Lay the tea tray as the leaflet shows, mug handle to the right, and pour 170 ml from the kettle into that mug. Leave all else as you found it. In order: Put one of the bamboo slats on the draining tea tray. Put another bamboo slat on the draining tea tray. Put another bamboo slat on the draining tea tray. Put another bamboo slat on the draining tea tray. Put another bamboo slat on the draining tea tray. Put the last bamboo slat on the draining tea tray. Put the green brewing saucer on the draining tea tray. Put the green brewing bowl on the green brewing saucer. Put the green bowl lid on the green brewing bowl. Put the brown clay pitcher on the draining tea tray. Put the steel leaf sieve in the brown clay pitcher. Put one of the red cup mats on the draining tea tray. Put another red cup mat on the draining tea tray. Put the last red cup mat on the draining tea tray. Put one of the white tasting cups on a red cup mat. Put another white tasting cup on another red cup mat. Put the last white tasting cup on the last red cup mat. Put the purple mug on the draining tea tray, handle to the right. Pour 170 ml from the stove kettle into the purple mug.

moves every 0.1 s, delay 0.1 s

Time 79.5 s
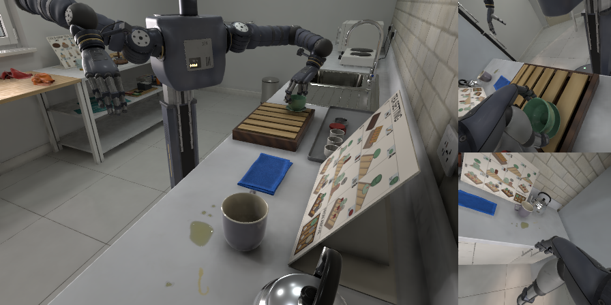C529 R425561427500600500559500419096t515488623i521606624m504606625r487607622l472604602e347500494 L569592538500600499581501559082t515501624i524405625m507404625r490459561l478460555e578540627

L500498500r500500502l500501503
L500491500
L501483498t501494500i500505500m500504500r500501503
L508471488500497500500t500486500i500513500m500512500
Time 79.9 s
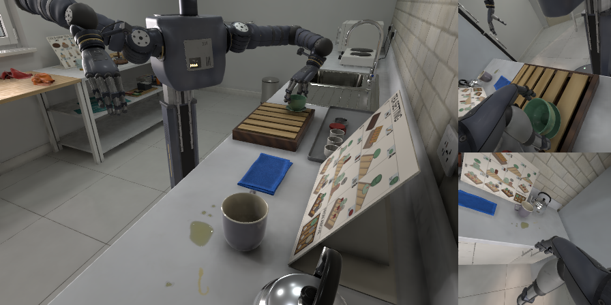C529 R425561427500600500559500419096t515488623i521606624m504606625r487607622l472604602e347500494 L569591538500600499581501559091t515506624i524400625m507401625r490459564l478461559e578540627

L515466476500493500500t500486500i500513500m500512500l501500500
L524480461500487500500t500487500i500513500m500512500e515510468
L532500449500481500500t500487500i500513500m500512500
L536511444500478500500t500487500i500513500m500512500
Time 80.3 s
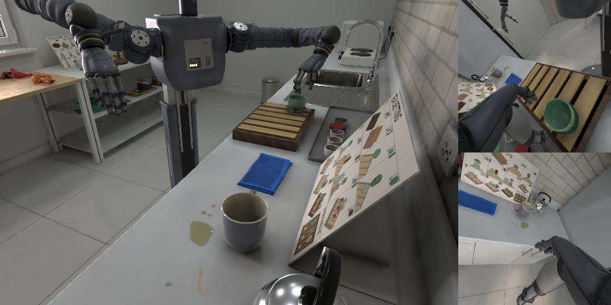C529 R425560427500600500559500419096t515488623i521606624m504606625r487607622l472604602e347500494 L576580529500600499574501568062t515492624i524415625m507414625r490460566l479461560e582543619

L536515444500477500500t500499500i500501500m500501500
L535515445500477499500t501495500i499502500m500502500r500500499l500500499
L535515445500477499500t500498500i500503500m500504500r499500500l500501500e506508456
L535515444500477499500m500505500l500500501
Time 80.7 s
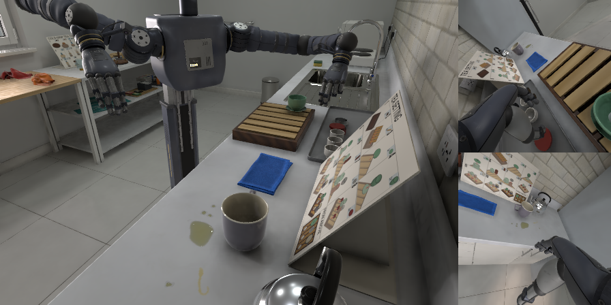C529 R425560427500600500559500419096t515488623i521606624m504606625r487607622l472604602e347500494 L592585505499600500547501588046t515483624i524423625m507421625r490460566l479461559e587549600

L536515444500477499500i500501500m500501500l500500501
L536516444500478499500t500494499i500502499m500502499r500500499l500499499
L536516445500478499500t500499500i500501500r501500500l500500499
L533517449500478499500t500496500i500503500m500504500r500500499e489501447
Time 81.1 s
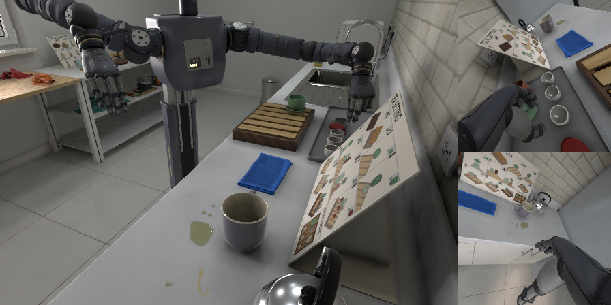C529 R425561427500600500559500419096t515488623i521606624m504606625r487607622l472604602e347500494 L608591481499600500516500599037t515479624i524428625m507426625r490460566l479461560e588552578

L528518456500481498500t500502501i500498501m500499501r500500501l500500501e487498451
L519519472499488498500i500499500m500500501
L509518488t500502500m500499500
L504512498
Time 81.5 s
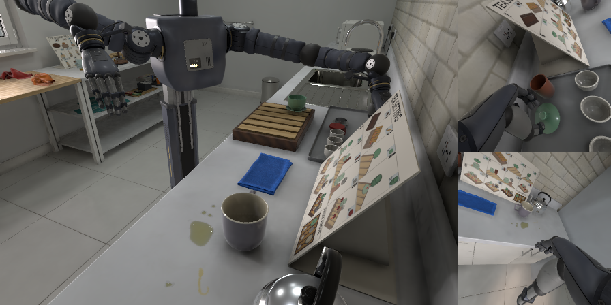C529 R425561427500600500559500419096t515488623i521606624m504606625r487607622l472604602e347500494 L619598462499600501490499599035t515478625i524428625m507427626r490460566l478461560e583552557

hold
hold
hold
L498507499
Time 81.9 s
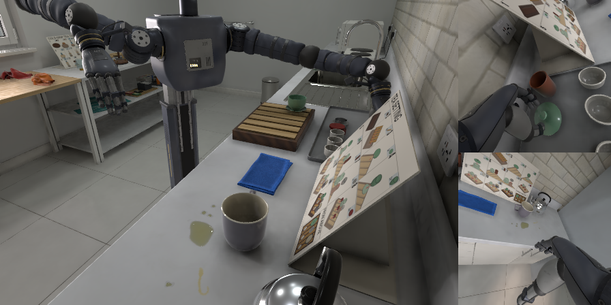C529 R425560427500600500559500419096t515488623i521606624m504606625r487607622l472604602e347500494 L620601462500600500489500599036t515479624i524428625m507428625r490460566l478461560e582554556

L498514499t500496500i500503500m500504500
L499515500t500488500i500511500m500512500
L500512500i500511500m500512500
L499508500t500499500i500501500m500501500
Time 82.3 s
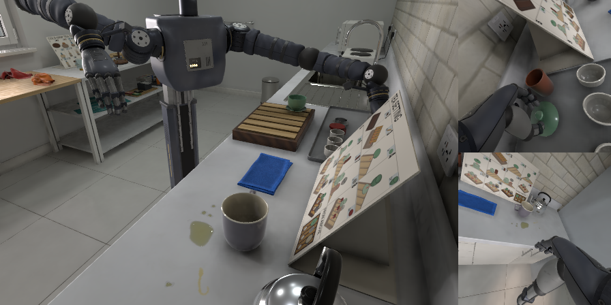C529 R425561427500600500559500419096t515488623i521606624m504606625r487607622l472604602e347500494 L620606462500600500489500599028t515475624i524432625m507432625r490460566l478461560e582556555

Lt501495499i499501500m500502499r500500498l501500498
Lt501492498i499502499m499503498r500500497
Lt501491498i499505499m499505499r500500497l501500497
Li500504499r500500497
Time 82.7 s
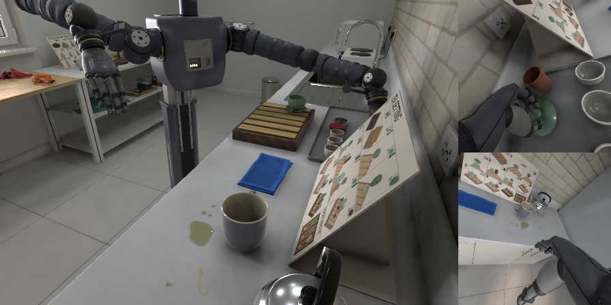C529 R425561427500600500559500419096t515488623i521606624m504606625r487607622l472604602e347500494 L619608462500600500489500599016t515468624i523437625m506437625r490460565l479461559e582557555

Lm500504499r500500497l501500497
L500498500t500495499r500500497
L500491500t500496499i500502500m500503499r500500497l500500498
L498483503500501500500r500499498l500499498
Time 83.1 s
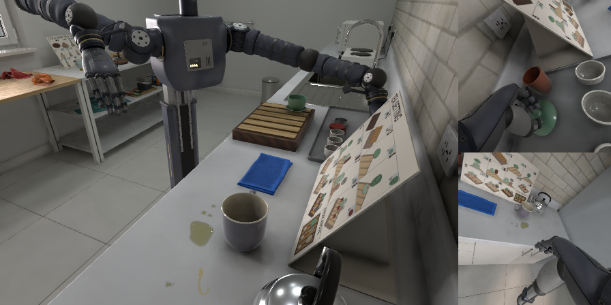C529 R425561427500600500559500419096t515488623i521606624m504606625r487607622l472604602e347500494 L619608462500600500489500599015t515468624i524438625m506438625r490460561l479461555e582557555

L491474515500505500500
L482470530500511500500r500499499l500499499
L474472544500516500500t500494499r500499499l500499499e515492549
L468479552500520501500t500493498i499503499m500504498r500499498e512492554
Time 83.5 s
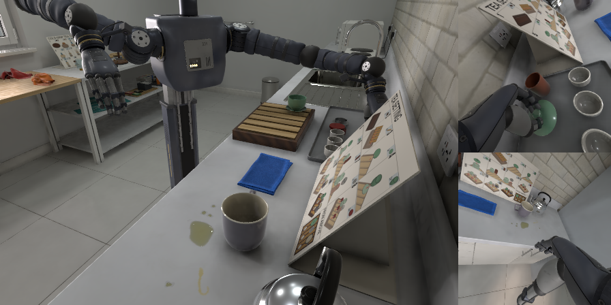C529 R425561427500600500559500419096t515488623i521606624m504606625r487607622l472604602e347500494 L615598468500600500497500600015t515468624i524437625m506438625r490459559l479459553e585554564

L466482555500521501500l500499498
L465483555501522501500t500492498i499504499m500505499r499499498
L465482554501522501500m500505499
L466482554501522501500r500499499
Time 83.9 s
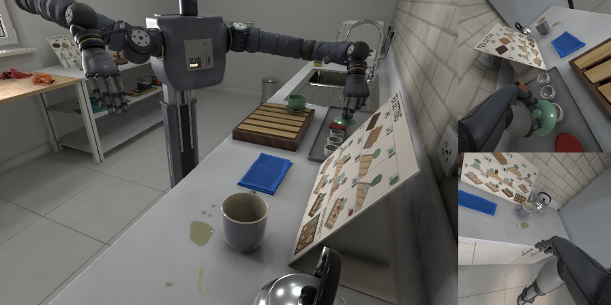C529 R425560427500600500559500419096t515488623i521606624m504606625r487607622l472604602e347500494 L601589490501600500527500596015t515468624i523438625m506438625r490458557l478458552e588551588

L466482555501522501500
L465482555500522501500
L465482555500522501500
L466483554501522501500
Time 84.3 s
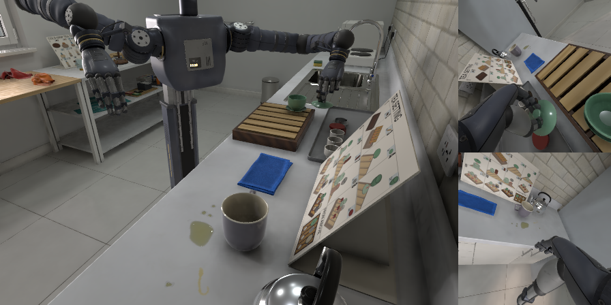C529 R425561427500600500559500419096t515488623i521606624m504606625r487607622l472604602e347500494 L586581514501600500556500583015t515468624i523438625m506438626r490458556l478458551e586547608

L468485551501521501500
L472490545501518501500
L481500529501511501500
L491510514
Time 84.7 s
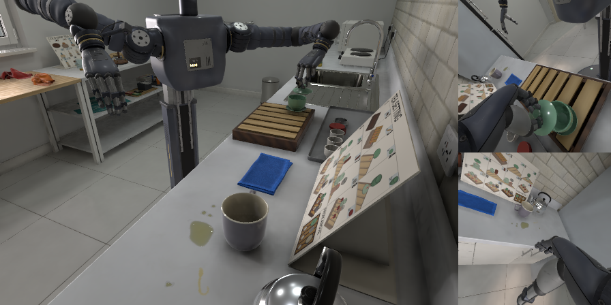C529 R425561427500600500559500419096t515488623i521606624m504606625r487607622l472604602e347500494 L572575535501600500578499563015t515468624i523438625m506438626r490458556l478458551e580540624

L498510504
L500504500500501501500
L500500500
hold
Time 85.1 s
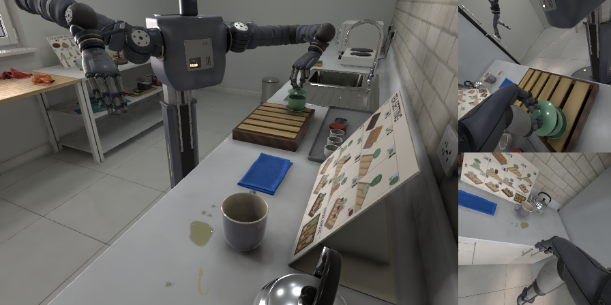C529 R425561427500600500559500419096t515488623i521606624m504606625r487607622l472604602e347500494 L570579539500600500580500559015t515468624i523438625m506438626r490458556l478458551e578539627

hold
Lt499492498m500505498r499499499
L500502500
L501507501499500500500
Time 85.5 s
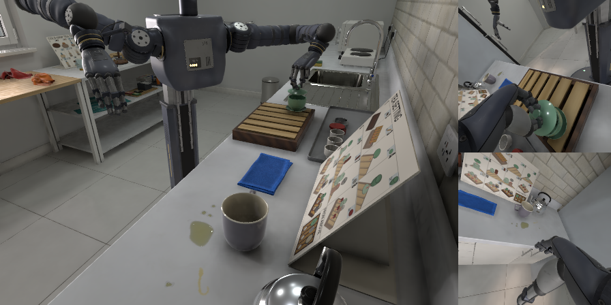C529 R425560427500600500559500419096t515488623i521606624m504606625r487607622l472604602e347500494 L570578539500600500581500559015t515468624i523438625m506438626r490457556l478458551e578539627

L501511501498500500500
L500512501
L500510501t500496499i500502500m500503499
L500506500t501500500i500499500m500501500
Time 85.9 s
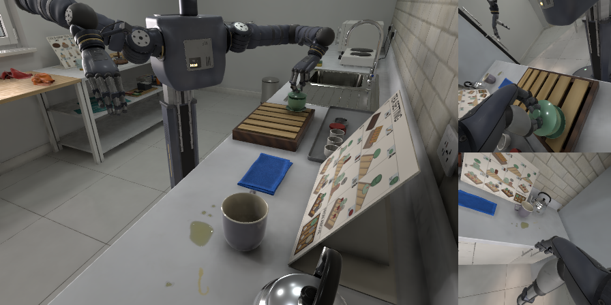C529 R425560427500600500559500419096t515488623i521606624m504606625r487607622l472604602e347500494 L570583539500600498581501559015t515468624i523438625m506438626r490457556l478458551e577539628

L500503499t500502500i500498500m500498500
Lt500503500i500497500m500497500
Lt500503500i500496500m500496500
Lt500507500i500493500m500492500r500501502l500501501
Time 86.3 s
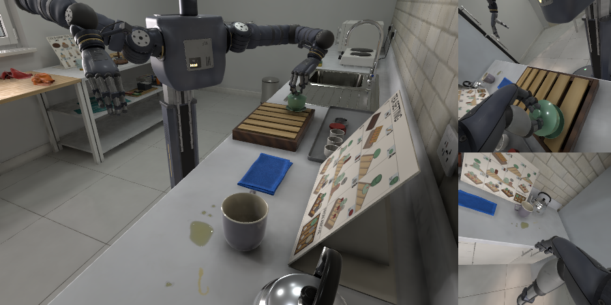C529 R425561427500600500559500419096t515488623i521606624m504606625r487607622l472604602e347500494 L570584539500600498581501559019t515470625i523436626m506437626r490457556l478458551e577539628

Lt500508500i500493500m500492500r501503503l500500503
Lt500506500r500501505l500501504
Lr500501503
Lr500499505l501502505
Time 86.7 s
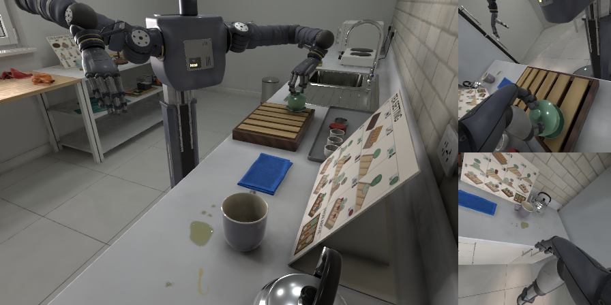C529 R425561427500600500559500419096t515488623i521606624m504606625r487607622l472604602e347500494 L570585539500600498581501559035t515478625i523429626m506428626r490459559l478459554e577539628

L500496500r500501505l501502503
L500489500l501501503
L500477500t500507500i500493500m500493500r500500502
L500465500t500516500i500484500m500485500r500500501l500500501
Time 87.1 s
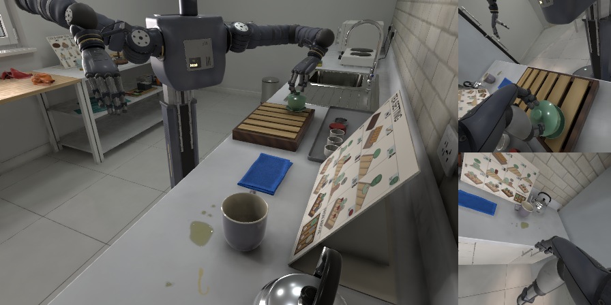C529 R425561427500600500559500419096t515488623i521606624m504606625r487607622l472604602e347500494 L570582539500600498581501559036t515479625i523428626m506427626r490460565l479461558e577539628

L500464500t500517500i500483500m500484500
L500473500m500489499
L500484501
hold
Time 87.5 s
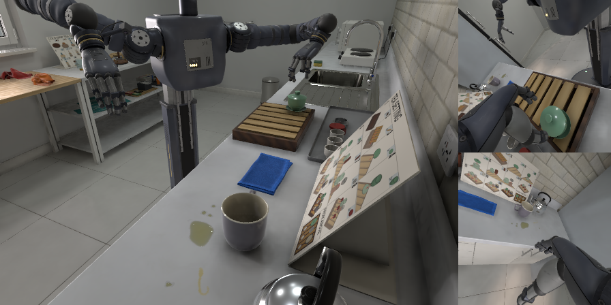C529 R425561427500600500559500419096t515488623i521606624m504606625r487607622l472604602e347500494 L570569539500600498581501559069t515495625i524411626m506411626r490460566l478461559e578539626

L500499500
hold
hold
B497500496
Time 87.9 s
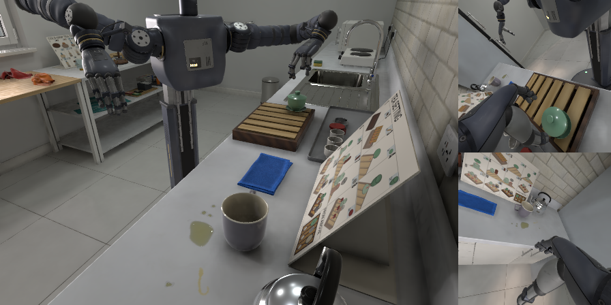C529 R425560427500600500559500419096t515488623i521606624m504606625r487607622l472604602e347500494 L570567539500600498581501559072t515497625i524410626m506409625r490460566l478461559e579539626

B487500483
B474501466
R496498504 L496498502 B462502450
R494498505 B454502440
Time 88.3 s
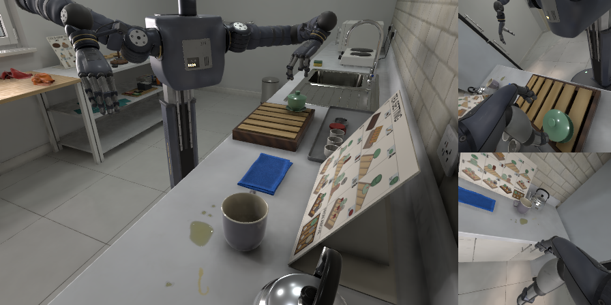C529 R416561432499600500555501416096t515488623i521606624m504606625r487607622l472604602e340500504 L566568536499600499583501555072t515497625i524410626m506409625r490460566l478461559e578539624

B450503436
B451503435
B456503441
R502500499 B464502454
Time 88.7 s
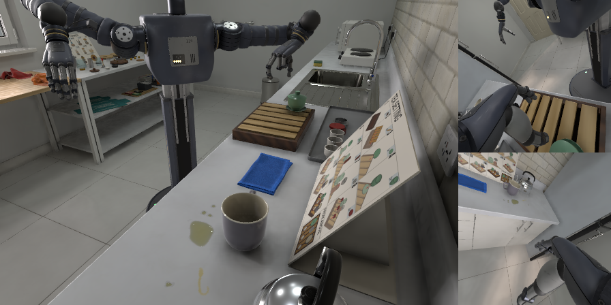C529 R378561461500600500537500407096t515488623i521606624m504606625r487607622l472604602e319500545 L546567534500600498593501538072t515497625i524410626m506409625r490460566l478461559e576539616

B475501469
L502501498 B488500486
R503501496 L503501498 B501500493
B513500488
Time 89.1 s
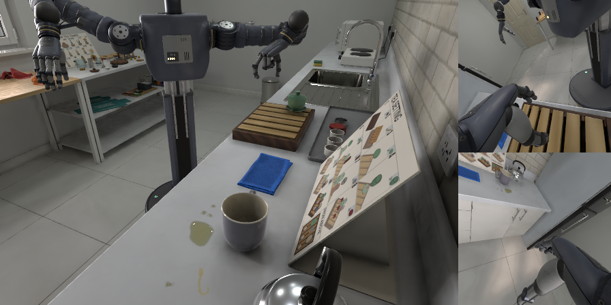C529 R361560479500600499528499404096t515488623i521606624m504606625r487607622l472604602e312500568 L536566535500600498596501528072t515497625i524410626m506409625r490460566l478461559e575539612

B523500475
L499501496 B532499462
R498501498 B540498451
B548498444
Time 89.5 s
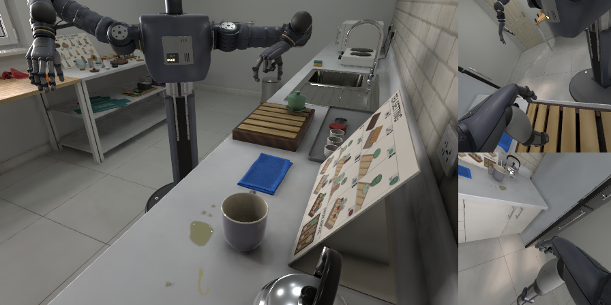C529 R357560475500600500522500402096t515488623i521606624m504606625r487607622l472604602e312500567 L535567520499600498597501522072t515497625i524410626m506409625r490460566l478461559e577539595

B554497439
R500501498 B560496433
R499501499 L499500498 B564496427
B567495426
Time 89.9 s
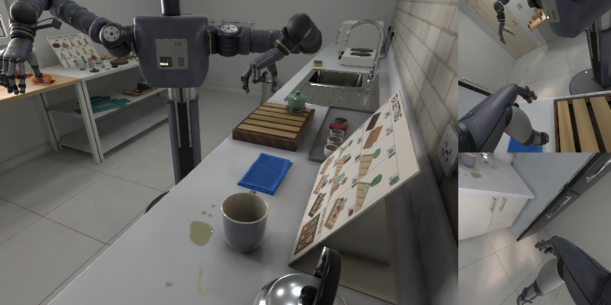C529 R340560469500600500503500400096t515488623i521606624m504606625r487607622l472604602e313500568 L523567479499600499600501504072t515497625i524410626m506409625r490460566l478461559e579539546

R498501500 B568495424
L498500500 B567495425
B565495428
B563496431
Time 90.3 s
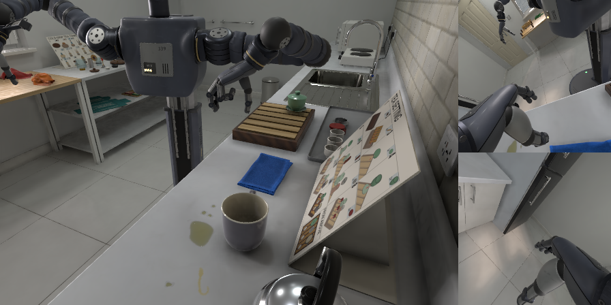C529 R317561464500600500480500402096t515488623i521606624m504606625r487607622l472604602e314500568 L497567432499600499598501481072t515497625i524410626m506409625r490460566l478461559e567539485

B558496437
B552497442
B545497450
R501499502 B536498461
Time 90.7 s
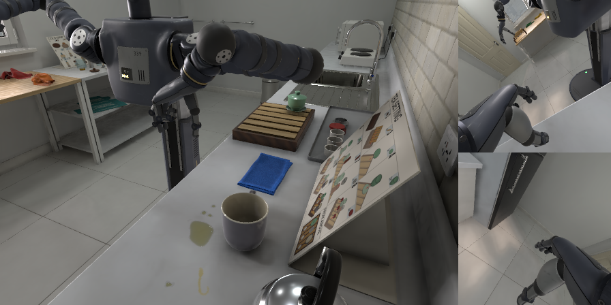C529 R297561465500600500461500408096t515488623i521606624m504606625r487607622l472604602e315500567 L467567398499600500592501461072t515497625i524410626m506409625r490460566l478461559e546539435

L502499503 B527498471
B518499482
L503499502 B508499492
R502499500 L503499502 B501499500
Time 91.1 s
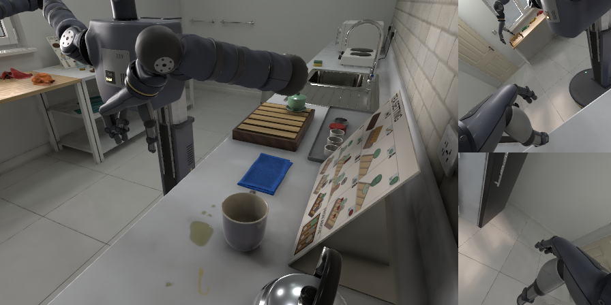C529 R287561467500600500452500412096t515488623i521606624m504606625r487607622l472604602e315500567 L450567384499600500588501452072t515497625i524410626m506409625r490460566l478461559e532539413

B499499506
B500499513
B500499520
B500499526
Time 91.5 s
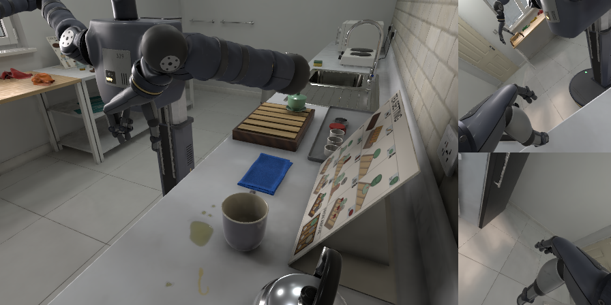C529 R288560464500600500454500411096t515488623i521606624m504606625r487607622l472604602e313500564 L453567385498600499589501454072t515497625i524410626m506409625r490460566l478461559e534539415

B500499532
B500499539
R501499500 B500499545
L501500500 B500499550
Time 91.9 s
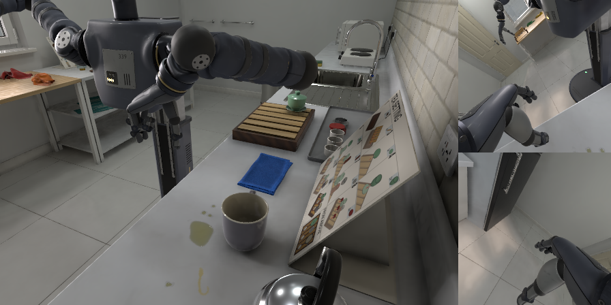C529 R292561451500600500463500407096t515488623i521606624m504606625r487607622l472604602e308500553 L464567388499600499593501463072t515497625i524410626m506409625r490460566l478461559e542539426

B500499555
L501500500 B500499560
B500499565
B500499569
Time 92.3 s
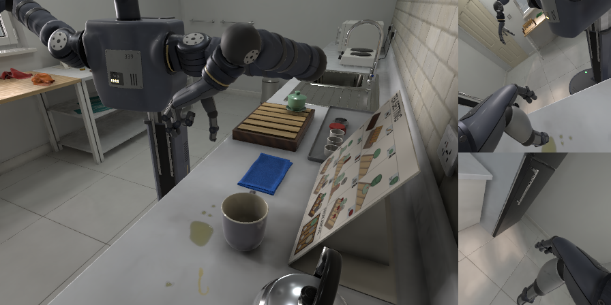C529 R303561430500600500478500402096t515488623i521606624m504606625r487607622l472604602e301500533 L483567396499600499598501479072t515497625i524410626m506409625r490460566l478461559e554539447

R501500500 L500500500500499500500 B500499572
L500500500 B501499575
B501499578
B500499581
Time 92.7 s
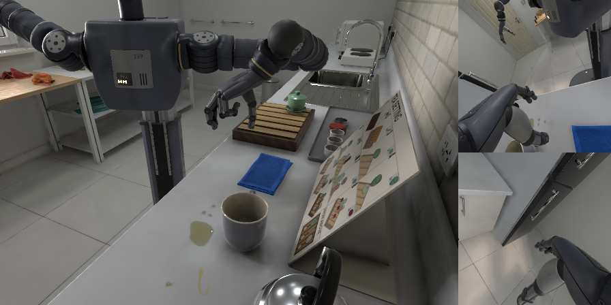C529 R322561405500600500500500400096t515488623i521606624m504606625r487607622l472604602e297500505 L505567412499600499600501502072t515497625i524410626m506409625r490460566l478461559e563538477

B500499582
B501499583
R500499500 B501499584
R500500499 L500500500 B500499585
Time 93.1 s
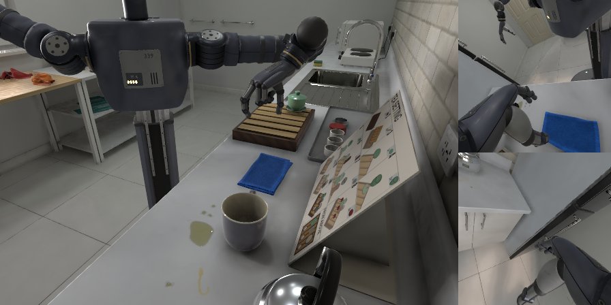C529 R349561384500600500525500403096t515488623i521606624m504606625r487607622l472604602e301500474 L525567435499600499596501526072t515497625i524410626m506409625r490460566l478461559e565538513

B500499584
B501499583
B501498582
B501498581
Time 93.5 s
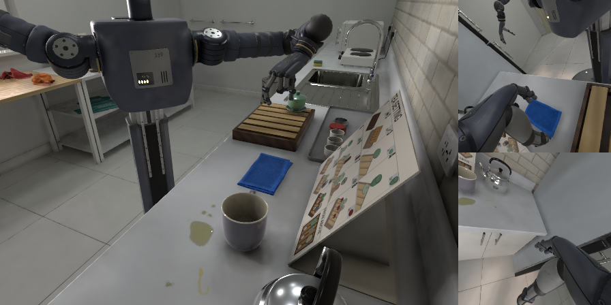C529 R382561369500600500549500413096t515488623i521606624m504606625r487607622l472604602e312500444 L539567463500600498587501550072t515497625i524410626m506409625r490460566l478461559e557538549

B501498578
B501498575
B501498573
B501498569
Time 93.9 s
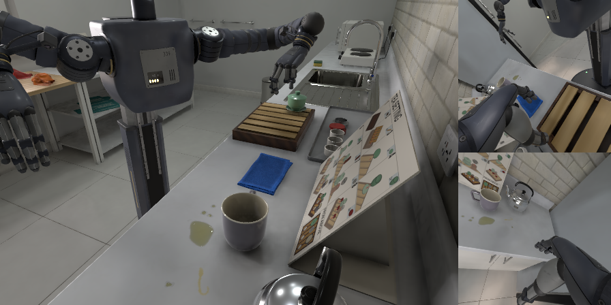C529 R416561363500600500568500427096t515488623i521606624m504606625r487607622l472604602e329500419 L545567492500600498572501569072t515497625i524410626m506409625r490460566l478461559e543538579

B501498565
R499500500 B501498560
B502498555
L500500499 B502498550
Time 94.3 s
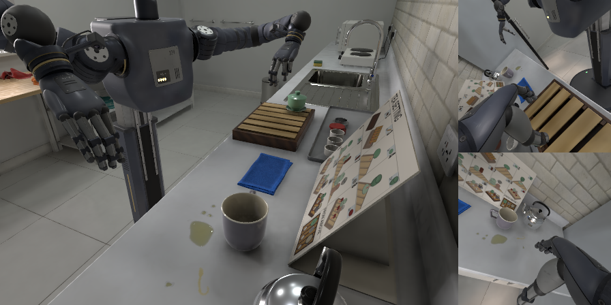C529 R444561364500600500581500442096t515488623i521606624m504606625r487607622l472604602e348500402 L545567517500600498557501582072t515497625i524410626m506409625r490460566l478461559e525538602

B502498546
B501498541
R499500500 B501498534
B501497527
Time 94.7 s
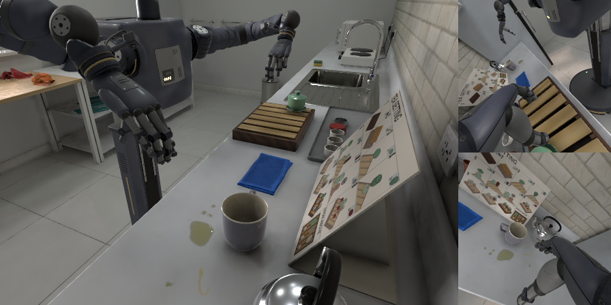C529 R463561368500600500589500454096t515488623i521606624m504606625r487607622l472604602e363500393 L542567533501600499545501589072t515497625i524410626m506409625r490460566l478461559e510538615

L499499499500501500500 B501497521
B501497516
R499500499 L501500499 B501497509
hold
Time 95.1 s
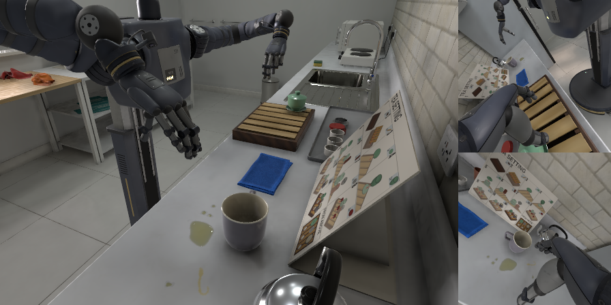C529 R472561371500600500592500460096t515488623i521606624m504606625r487607622l472604602e371500389 L540567541501600498539501592072t515497625i524410626m506409625r490460566l478461559e503539621

hold
hold
L500492499 B500500500
L503486495500499500500
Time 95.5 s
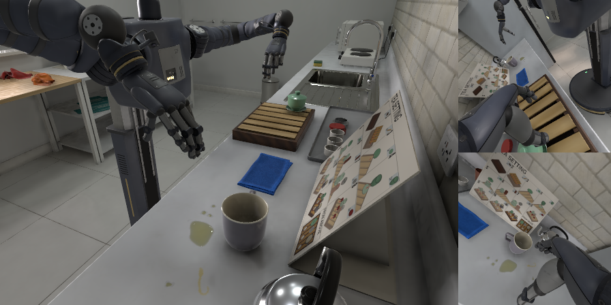C529 R473560371500600500592500461096t515488623i521606624m504606625r487607622l472604602e371500389 L540567542501600498539501592072t515497625i524410626m506409625r490460566l478461559e503539621

L514492480500492500500
L526502464500484500500
L533509453500479500500
L536512448500477500500
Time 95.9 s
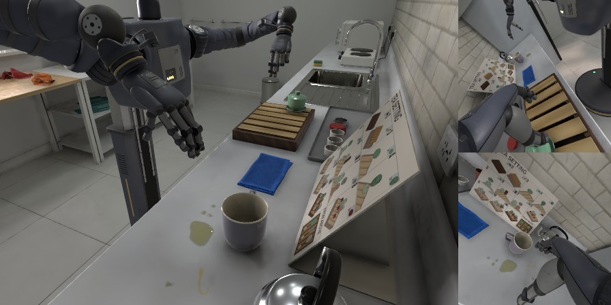C529 R473560371500600500592500461096t515488623i521606624m504606625r487607622l472604602e371500389 L546564534501600499527501596073t515497625i524410626m506409625r490460566l478461559e511542615

L536512447500476500500
L536512447500476500500e531510463
L536513447500476499500e529506461
L537513447500476499500
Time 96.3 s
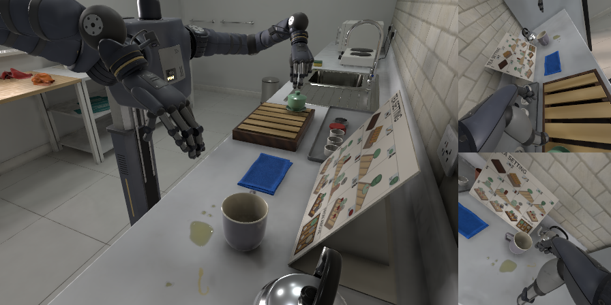C529 R473560371500600500592500461096t515488623i521606624m504606625r487607622l472604602e371500389 L562569511500600499493501600073t515497625i523410626m506409625r490460566l478461559e526548600

L537513447500476499500
L537513447500476499500
L537513448500476499500
L537512447500476499500
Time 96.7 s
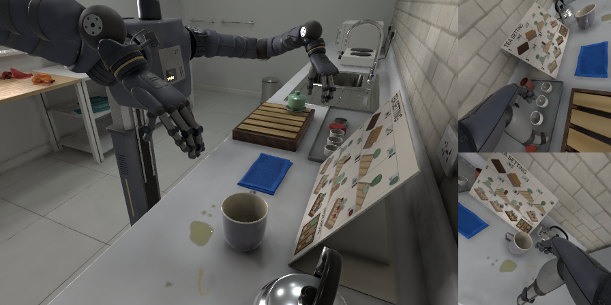C529 R473561371500600500592500461096t515488623i521606624m504606625r487607622l472604602e371500389 L578575489500600500458500591073t515497625i523410626m506409625r490460566l478461559e537550580

L536513447500475499500
L536513447500475499500
L536513449500476499500e503492434
L535513451500478499500
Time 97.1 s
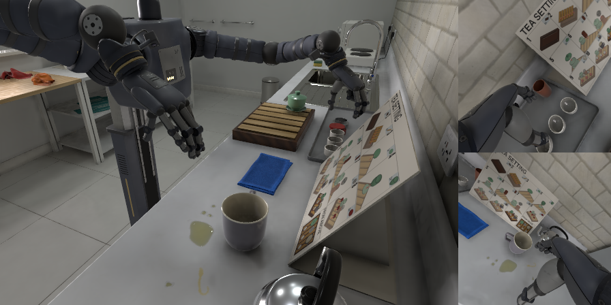C529 R473561371500600500592500461096t515488623i521606624m504606625r487607622l472604602e371500389 L594580466499600500429499570072t515497625i523410626m506409625r490460566l478461559e543551553

L530512458500481499500
L524512466500484499500
L520512473500486498500
L513514483500492498500
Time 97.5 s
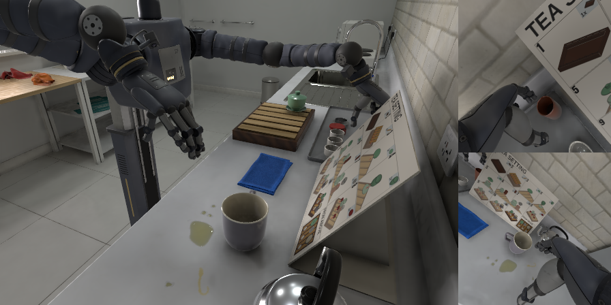C529 R473561371500600500592500461096t515488623i521606624m504606625r487607622l472604602e371500389 L607586447498600500412499547072t515497625i523410626m506409625r490460566l478461559e540546525

L507515493500497499500
L504510499
hold
hold
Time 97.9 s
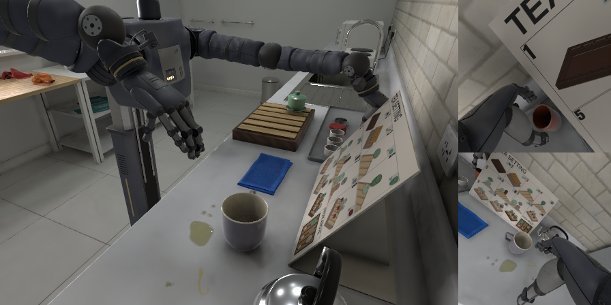C529 R473561371500600500592500461096t515488623i521606624m504606625r487607622l472604602e371500389 L611591442499600500408499540072t515497625i524410626m506409625r490460566l478461559e536546513

hold
L499506500
L499512500
L500517501
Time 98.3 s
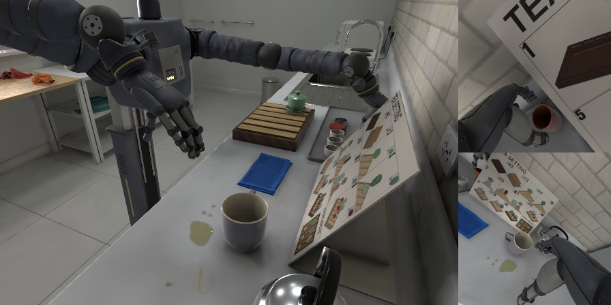C529 R473561371500600500592500461096t515488623i521606624m504606625r487607622l472604602e371500389 L611592442500600500408500540072t515497625i524410626m506409625r490460566l478461559e536546514

L500518500t500497500i500503500m500504500
L500516500t500489500i500511500m500512500
L500511500t500489500m500512500
Lt500490500i500509500m500505500
